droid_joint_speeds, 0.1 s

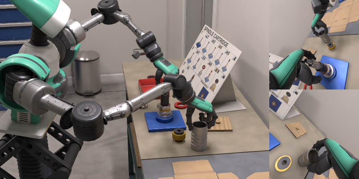R joints 85 34 -71 81 -116 65 -157, 647 -98 93, 0 0 -100, 92 39 0, 51, tips 15 14 124, 25 79 126, 6 79 125, -9 40 59, -21 40 54. L joints 126 49 -115 114 80 -50 43, 521 98 134, 1 0 -100, -89 46 -1, 57, tips 15 -11 125, 23 -83 126, 6 -83 125, -10 -40 65, -22 -39 58. Torso joints 231. Camera 600 -1528 875, -12 91 -41, 99 12 -2

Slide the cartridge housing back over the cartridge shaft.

[0.00, 0.00, 0.00, 0.00, 0.00, 0.00, 0.00, 0.63, 0.000, 0.000, 0.000, 0.000, 0.000, 0.000, 0.000, 0.000, 0.000, 0.000, 0.000, 0.000, 0.000, 0.000, 0.000, 0.00, 0.25, 0.08, -0.22, 0.30, -0.06, -0.58, 0.34, 0.000, 0.000, 0.000, 0.000, 0.000, 0.000, 0.000, 0.000, 0.000, 0.000, 0.000, 0.000, 0.000, -0.002, 0.012, 0.000]
